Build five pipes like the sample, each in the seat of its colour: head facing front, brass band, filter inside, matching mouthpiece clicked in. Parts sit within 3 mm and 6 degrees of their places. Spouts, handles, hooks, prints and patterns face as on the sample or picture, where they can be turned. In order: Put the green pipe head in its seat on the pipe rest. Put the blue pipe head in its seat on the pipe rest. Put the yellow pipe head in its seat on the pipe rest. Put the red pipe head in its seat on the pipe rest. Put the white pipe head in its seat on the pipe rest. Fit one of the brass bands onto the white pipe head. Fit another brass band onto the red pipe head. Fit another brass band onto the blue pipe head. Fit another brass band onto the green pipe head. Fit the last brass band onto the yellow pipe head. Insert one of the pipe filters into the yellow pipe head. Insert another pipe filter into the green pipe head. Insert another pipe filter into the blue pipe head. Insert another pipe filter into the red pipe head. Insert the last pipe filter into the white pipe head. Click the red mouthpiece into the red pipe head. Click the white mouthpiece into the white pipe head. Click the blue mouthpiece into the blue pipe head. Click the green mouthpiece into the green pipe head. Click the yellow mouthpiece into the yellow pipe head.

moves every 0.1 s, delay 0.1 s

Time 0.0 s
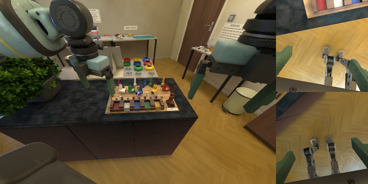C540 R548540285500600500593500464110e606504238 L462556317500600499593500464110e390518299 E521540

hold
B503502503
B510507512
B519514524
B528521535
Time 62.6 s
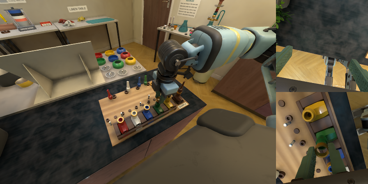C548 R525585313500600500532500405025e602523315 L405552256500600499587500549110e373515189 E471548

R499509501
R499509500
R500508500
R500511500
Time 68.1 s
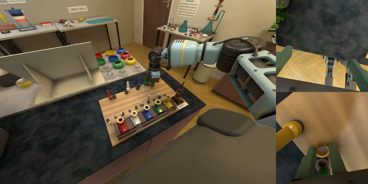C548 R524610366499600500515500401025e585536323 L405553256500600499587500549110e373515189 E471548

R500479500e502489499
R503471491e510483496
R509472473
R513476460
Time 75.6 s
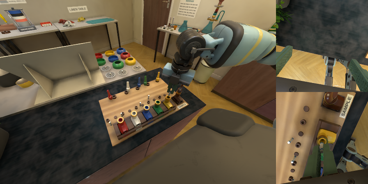C548 R539581321499600500585501448007e615527307 L405553256500600499587500549110e373515189 E471548

hold
hold
R500504500
R499508500
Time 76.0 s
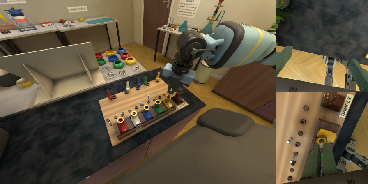C548 R539581321499600501585501448007e615528307 L405553256500600499587500549110e373515189 E471548

R499510500
R500511500
R501512500
R500512500
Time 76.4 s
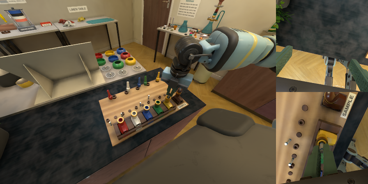C548 R539586321499600500585501448007e615529307 L405553256500600499587500549110e373515189 E471548

R500510500
R500506500
R500503500
hold
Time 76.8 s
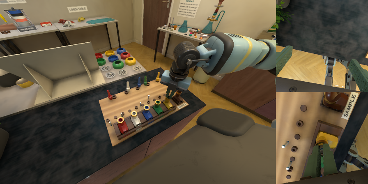C548 R539589321499600500585501448007e615530307 L405553256500600499587500549110e373515189 E471548

hold
R500500500500500500510
hold
hold
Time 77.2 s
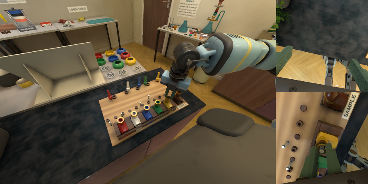C548 R539589321499600500585501448017e615530308 L405553256500600499587500549110e373515189 E471548

hold
R500498500
R499488501500499500500
R495480503500497500500
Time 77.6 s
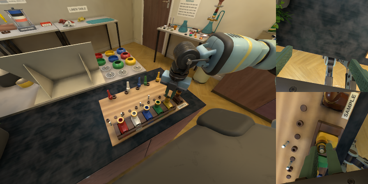C548 R539587321499600500586501449017e615530307 L405553256500600499587500549110e373515189 E471548

R483486510500489500500e482488511
R471498518500481499500e470486519
R467511520500479499500
R469522519500479500500
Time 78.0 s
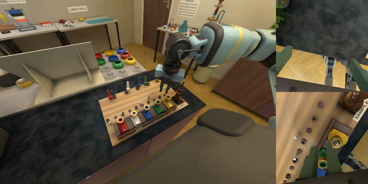C548 R528585327500600500595500470017e604525314 L405552256500600499587500549110e373515189 E471548

R472529517500481500500
R475531515500483500500
R481528512501487500500
R488521508501492500500
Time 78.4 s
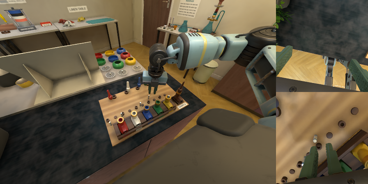C548 R518597334500600500600500494017e592529320 L405552256500600499587500549110e373515189 E471548

R494511503500496501500
R498504501
hold
hold
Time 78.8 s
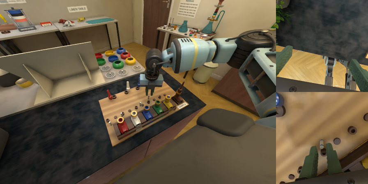C548 R516600335500600500600500498017e590530321 L405552256500600499587500549110e373515189 E471548

R500503500
R500506500
R500509500
R500510500
R500507500
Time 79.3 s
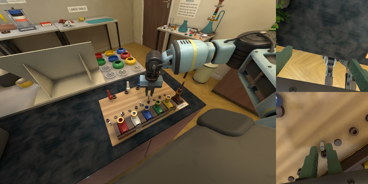C548 R516603335500600500600500498017e590532322 L405552256500600499587500549110e373515189 E471548

hold
R500500500
hold
R500500500501500500491
hold
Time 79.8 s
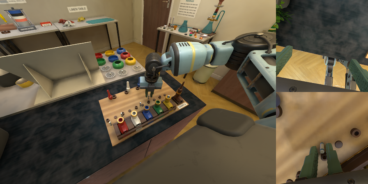C548 R516605335500600501600500498017e590532322 L405552256500600499587500549110e373515189 E471548

hold
R500500500499500500497
hold
hold
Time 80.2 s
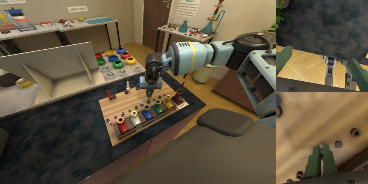C548 R516605335500600500600500498006e590532322 L405552256500600499587500549110e373515189 E471548

R500498499
R502489496501499500500e503491498
R503478493501498500500
R504469488500497500500
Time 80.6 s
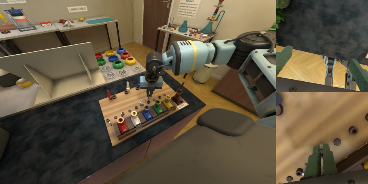C548 R516601334499600501600501499006e591530321 L405553256500600499587500549110e373515189 E471548

R506466484499497499500
R507463482500496500500
R509465479500495500500
R511472474499494500500
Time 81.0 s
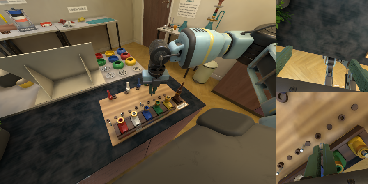C548 R520585326499600501600500506006e596525318 L405554256501600499587500549110e373515189 E471548

R512480470499493499500e514491492
R511493473500494499500e510496494
R508503479500495500500e507501496
R504504489
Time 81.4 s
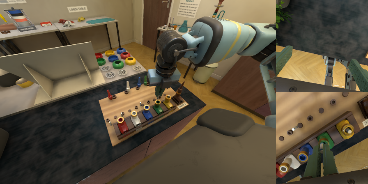C548 R524580314500600501599500515006e601523315 L405552256501600499587500549110e373515189 E471548

hold
R500501500
hold
hold
R500503501
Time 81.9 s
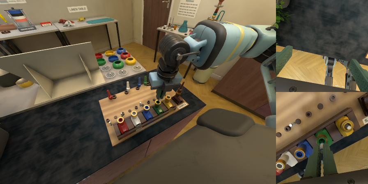C548 R525581313500600501599500515006e602523315 L405553256500600499587500549110e373515189 E471548

R499507501
R499510501
R500512500
R500513500
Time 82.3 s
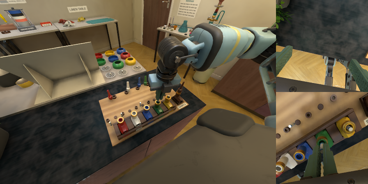C548 R524584314500600501599500515006e601525316 L405553256500600499587500549110e373515189 E471548

R500512500
R500509500
R500506500
hold
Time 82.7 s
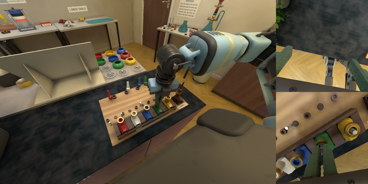C548 R524589314500600501599500515006e601526316 L405553256500600499587500549110e373515189 E471548

R500501500
hold
hold
R500501500500500500511
hold
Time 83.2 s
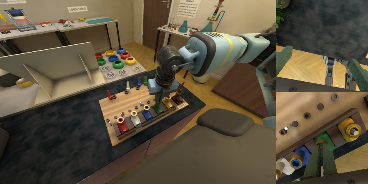C548 R524589314500600501599500515006e601527316 L405553256500600499587500549110e373515189 E471548

hold
hold
R499493500
R498483501
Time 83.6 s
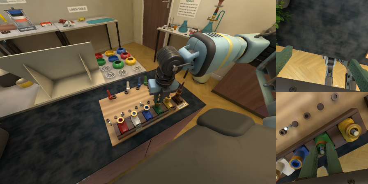C548 R524589314500600501599500515017e601526316 L405553256500600499587500549110e373515189 E471548

R490481504e490487502
R476489509
R467502512
R467515513
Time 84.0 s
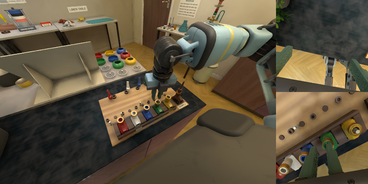C548 R517583316500600501599500515017e592522319 L405552256500600499587500549110e373515189 E471548

R471525512
R476531509
R482531507
R488526505
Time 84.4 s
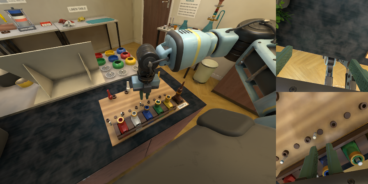C548 R505594321500600500599500515017e580527324 L405552256500600499587500549110e373515189 E471548

R494517502e492504502
R498507500
hold
hold
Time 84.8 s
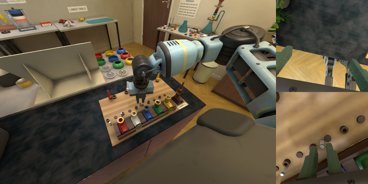C548 R503601322500600501599500515017e578529324 L405553256500600499587500549110e373515189 E471548

R500500500
R500502500
R500506500
R501509500
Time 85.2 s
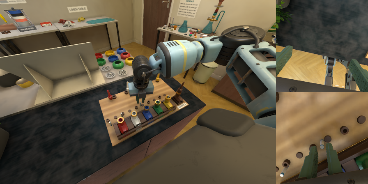C548 R503602322500600501599500515017e578529325 L405553256500600499587500549110e373515189 E471548

R501510500
R500508500
hold
R500501500
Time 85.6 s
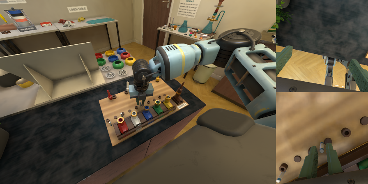C548 R503605322500600501599500515017e578531325 L405553256500600499587500549110e373515189 E471548

hold
hold
R500500500500500500490
hold
hold
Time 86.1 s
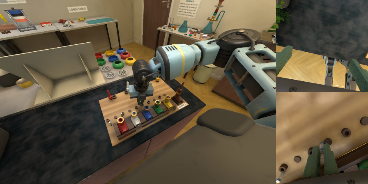C548 R503605322500600501599500515007e578531325 L405553256500600499587500549110e373515189 E471548

hold
R500492499
R501478498
R502463495
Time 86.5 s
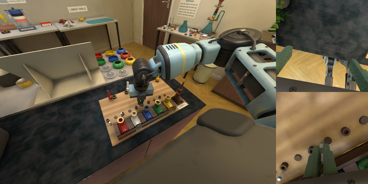C548 R503601321500600501599500515007e579529324 L405553256500600499587500549110e373515189 E471548

R504454490
R507453482e509475493
R511458474
R513474471
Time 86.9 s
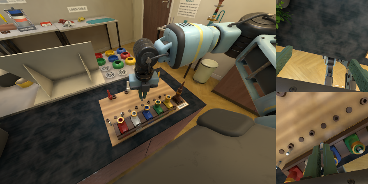C548 R507580314499600501599500515007e583518321 L405552256501600499587500549110e373515189 E471548

R512495474
R508507481
R503506491
hold
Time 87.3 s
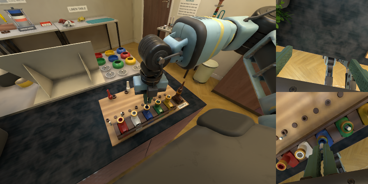C548 R510580305500600501599500515007e586518321 L405552256501600499587500549110e373515189 E471548

hold
hold
R501504500
R501508500
R500511500
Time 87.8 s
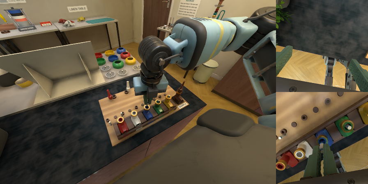C548 R510581305500600501599500515007e586519321 L405552256500600499587500549110e373515189 E471548

R500511500
R500512500
R500512500
R500510500e498502501
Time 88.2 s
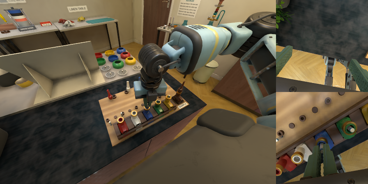C548 R510586305500600501599500515007e585522322 L405552256500600499587500549110e373515189 E471548

R500506500e499498500
Re500499500
hold
hold
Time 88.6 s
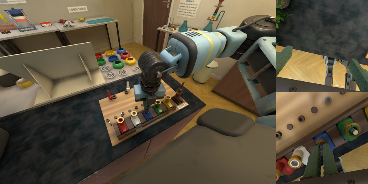C548 R510589306500600501599500515007e585522322 L405553256500600499587500549110e373515189 E471548

R500500500500500500510
hold
hold
hold
